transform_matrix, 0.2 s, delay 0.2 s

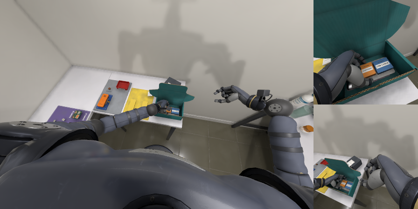R 471 -239 289, -2 71 -71, 100 3 0, 18, tips 15 24 124, 16 70 125, 6 44 75, -10 40 66, -22 39 60. L 466 2 30, 1 -45 -89, -100 -2 0, 37, tips 14 -11 124, 15 -83 125, 6 -44 66, -10 -42 59, -22 -41 53. Base. Head 12 62. Camera 112 13 767, 45 10 -89, 21 -98 0
right matrix: -0.025 1.000 -0.019 0.471 0.705 0.031 0.709 -0.239 0.709 0.004 -0.705 0.289; gripper: 0.018; thumb: 0.015 0.024 0.124; index: 0.016 0.070 0.125; middle: 0.006 0.044 0.075; ring: -0.010 0.040 0.066; little: -0.022 0.039 0.060
left matrix: 0.022 -1.000 0.007 0.466 -0.892 -0.023 -0.452 0.002 0.452 0.004 -0.892 0.030; gripper: 0.037; thumb: 0.014 -0.011 0.124; index: 0.015 -0.083 0.125; middle: 0.006 -0.044 0.066; ring: -0.010 -0.042 0.059; little: -0.022 -0.041 0.053
base: 0.000 0.000 0.000
head: 0.214 1.089

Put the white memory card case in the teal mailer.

right matrix: -0.025 1.000 -0.019 0.472 0.705 0.031 0.709 -0.239 0.709 0.004 -0.705 0.289; gripper: 0.017; middle: 0.006 0.044 0.074; ring: -0.010 0.040 0.065; little: -0.021 0.039 0.060
left matrix: 0.022 -1.000 0.007 0.466 -0.892 -0.023 -0.452 0.003 0.452 0.004 -0.892 0.037; gripper: 0.039; thumb: 0.014 -0.010 0.124; index: 0.015 -0.084 0.125; middle: 0.006 -0.044 0.074; ring: -0.010 -0.042 0.064; little: -0.021 -0.039 0.059
